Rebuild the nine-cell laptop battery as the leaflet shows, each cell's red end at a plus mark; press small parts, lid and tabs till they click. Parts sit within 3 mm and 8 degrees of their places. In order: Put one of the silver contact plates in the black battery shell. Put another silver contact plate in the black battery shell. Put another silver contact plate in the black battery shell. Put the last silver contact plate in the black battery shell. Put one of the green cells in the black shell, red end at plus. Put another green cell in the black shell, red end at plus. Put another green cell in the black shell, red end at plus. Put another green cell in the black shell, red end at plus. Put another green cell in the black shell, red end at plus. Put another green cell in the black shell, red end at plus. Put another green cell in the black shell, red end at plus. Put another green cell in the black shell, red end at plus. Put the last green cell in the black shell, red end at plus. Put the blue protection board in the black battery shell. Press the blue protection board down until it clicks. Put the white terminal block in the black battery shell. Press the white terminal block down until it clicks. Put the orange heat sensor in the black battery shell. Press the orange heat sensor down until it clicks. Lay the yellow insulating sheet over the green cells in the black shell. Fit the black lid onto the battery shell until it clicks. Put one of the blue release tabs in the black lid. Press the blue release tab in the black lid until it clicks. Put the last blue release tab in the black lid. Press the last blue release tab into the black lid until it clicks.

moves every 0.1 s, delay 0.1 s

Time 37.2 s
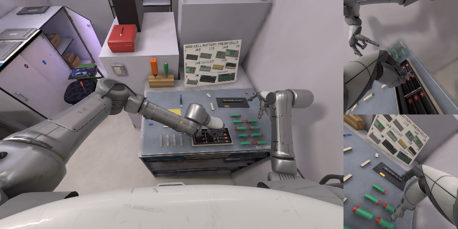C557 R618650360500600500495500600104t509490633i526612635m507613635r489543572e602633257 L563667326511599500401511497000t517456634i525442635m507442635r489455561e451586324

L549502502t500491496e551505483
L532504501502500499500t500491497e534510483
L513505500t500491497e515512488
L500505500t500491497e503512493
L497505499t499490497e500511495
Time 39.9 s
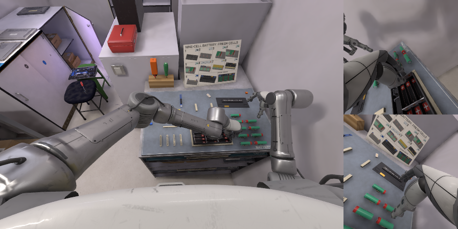C557 R618650360500600500495500600095t510497634i526606636m506608635r489543572e602633257 L584674327512599501401512498000t517457634i525441635m506442635r489453560e473593315

Rt502509500i500491499m500489500 Li500499500m500499500
Rt502510500i500491500m500489500 Lt500501499i500499500m500498500
Rt502511500i500490500m500489500 Lt499505499i500495500m500494500
Rt502511500i500489500m500489500 Lt499505500i500495500r500502505
Rt502510500i500489500m500489500 Lr500503507
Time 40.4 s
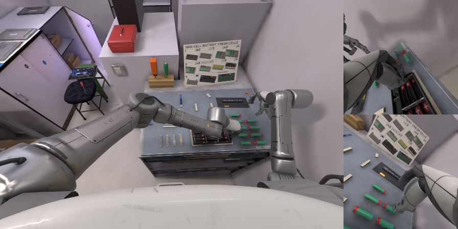C557 R618650360500600500495500600063t512512634i526591636m506591635r489543572e602633257 L584674327512599501401512498006t517460634i525438635m506438635r489453560e473593315

Rt502509500i500489500m500489500 Lr500502508
Rt501509500i500489500m500489500 Lt500501500r500501506
Rt501509500i500489500m500489500 Lt500501500
Rt501508500i500494500m500495500 Lr500500502
Rt500502500i500496500m500496500 Lr500500501
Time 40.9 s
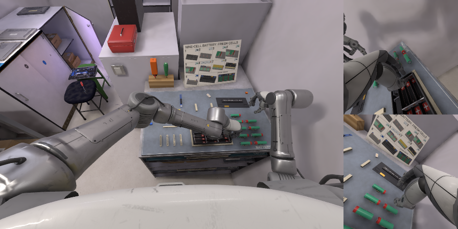C557 R618650360500600500495500600032t515526634i526574636m506574635r489543572e602633257 L585674327512599501401512498012t516463634i525435635m506435635r489456570e473593315

Rt500502500 Lr500500501
Rt500505499i499495499m500496499r500500499
Rt500500501i500499500m500499500
Rt500501500i500499500m500499500
R498499496i500502500m500501500 L495491499
R498501492 L488478499
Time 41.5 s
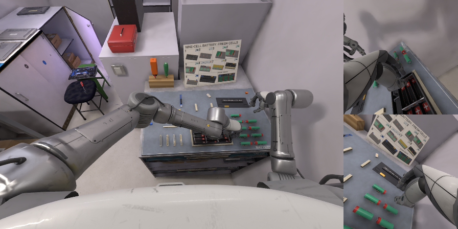C557 R618650360500600500495500600025t515529634i525570635m506570635r489543571e602633257 L585674327512599501401512498012t516463634i525435635m506435635r489456571e473593315

R497502488501500500500 L473472499500500501500
R496503486 L453475499
R495504483 L440481499499500502500
R495505481501500500500 L435485499
R496506479 L435488499499500503500
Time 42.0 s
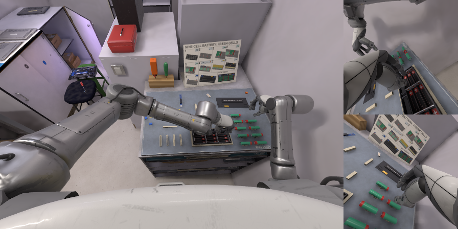C557 R617652354500600501495499600025t515530634i525571635m506571635r489543571e600634250 L566662327510599501401510497012t516463634i525435635m506435635r489456571e452589322

R496507478e492506481 L435489498
R495508477501500500500e490506479 L435490498499501503500
R495508476501500500500e491504477 L434491499499501503500
R495507475501500500500e492503476 L434491500499500503500
R495507476e492503477 L434491499498500503500
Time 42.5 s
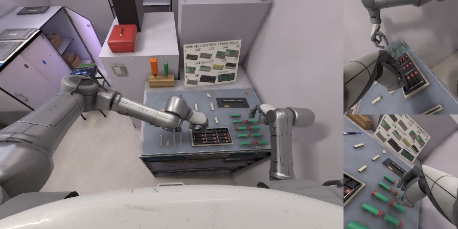C557 R615656342500600503495497600025t515530634i525571635m506571635r489543571e596637238 L532656328507600502400507497012t516464634i525435635m506435635r489456571e420581324

R495508476501500500500e491502477 L434491499498500503500
R495508476e490501476 L434492500499500503500
R496508477501500500500e490500477 L436493499499500503500
R495508478501500500500e490500478 L440493499499501503500
R496508479e491500479 L448494500
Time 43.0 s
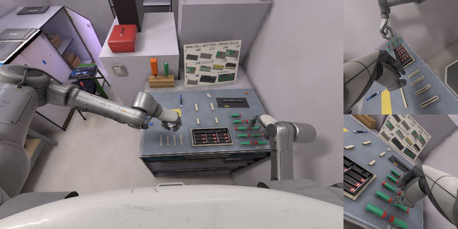C557 R613661330500600505495495600025t515530634i525571635m506571635r489543571e592638224 L498652328503600501400503496012t516464634i525435635m506435635r489456571e392566317

R496507480501500500500e492499481 L460495500499500502500
R497507483e492499483 L474497499
R497507485e492499486
R498507487e493499488 L498500499
R498507489e494499490
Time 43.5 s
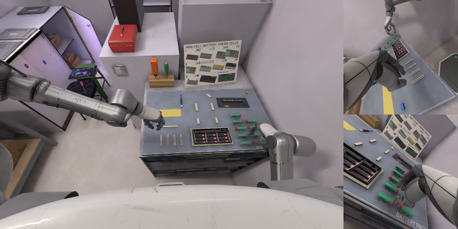C557 R611665321500600506495494600025t515530634i525571635m506571635r489543571e587638213 L480650328501600500400501497012t516464634i525435635m506435635r489456571e381554312

R499507492501500501500e495499493 L500499499
R499507495
R499506497
hold
hold
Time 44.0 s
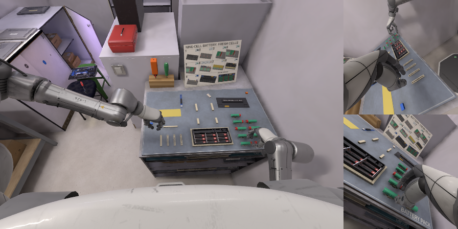C557 R611669318499600507496493600025t515530634i525571635m506571635r489543571e584637209 L479650328500600500400500497012t516464634i525435635m506435635r489456571e382554312

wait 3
L501500498
R500499499
hold
L500499499
hold
R499500499
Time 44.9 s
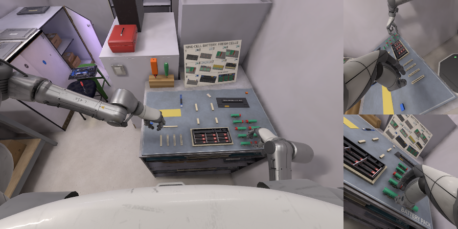C557 R611669318499600507496493600025t515530634i525571635m506571635r489543571e584637209 L480650328500600500400500497012t516464634i525435635m506435635r489456571e382554312

R495506499500499499500
R491512500e498500497
R494514500e504498496
R498513500e506497497
R500509499e503498499
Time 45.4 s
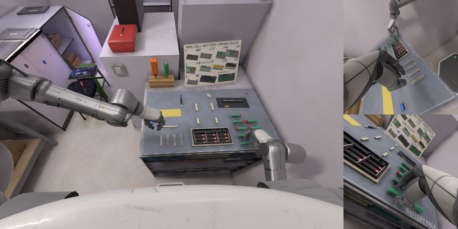C557 R608674318500600507495493600025t515530634i525571635m506571635r489543571e584637208 L480650328500600500400500497012t516464634i525435635m506435635r489456571e382554312

R500506499e501500500
hold
hold
hold
Rt500503500i500498500m500497500
Rt501504500i500496500m500496500
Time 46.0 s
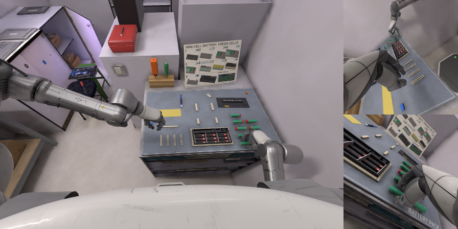C557 R608677318500600507495493600025t515530634i525571635m506571635r489543571e585636207 L480650328500600500400500497012t516464634i525435635m506435635r489456571e382554312

hold
Rt501503500i500496500m500496500
Rt500503500i500496500m500496500
Ri500496500m500496500
Rt500499500i500496500m501500500
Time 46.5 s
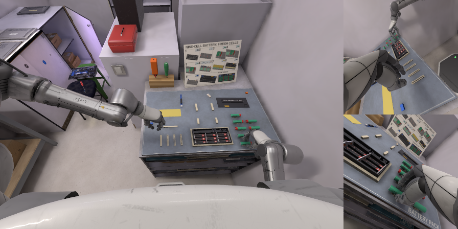C557 R608677318500600507495493600015t516535634i525566635m506565635r489543571e585636207 L480650328500600500400500497012t516464634i525435635m506435635r489456571e382554312

Rt500504499i500499499m500499499
R500500499t501510497i499497498m500496498r500501497
Rt501515496i499495498m499494498r500500497
R496492499499500500500t501513496m500494498r500500497
R488478500498501499500t501512496i499494498r500500497
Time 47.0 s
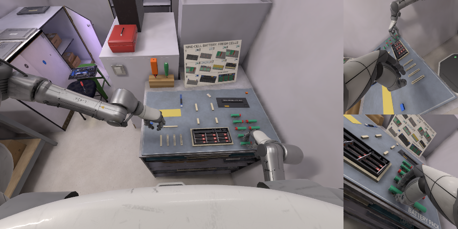C557 R608676318500600507495493600012t516537634i525565635m506565635r489544568e585636207 L480650328500600500400500497012t516464634i525435635m506435635r489456571e382554312

R472472502495501497500t501512496i499493498m500493497r500500497
R451478504491501496500t501512496r500500497e492507517
R437487505489501495500t501512496r500501497e497507522
R432493505488501494500t501512496r500501497e500507529
R431497504487501494500t501512496r500501497e495509538
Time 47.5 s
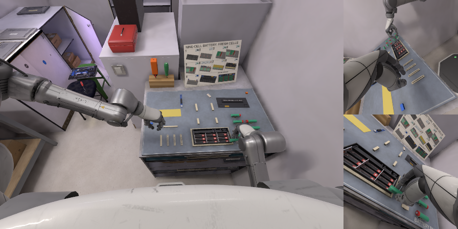C557 R586667319507600493497507600012t516537634i525564635m507564635r489544564e582639213 L480650328500600500400500497012t516464634i525435635m506435635r489456571e382554312

R430500505487501495500t501512496e494509546
R433502505487501495500t501512496r500501498e495507550
R438503504488501495500t500512496e492505550
R448506503490500497500t500512496r500502499e492502543
R462509502493499498500t500512496e493501530
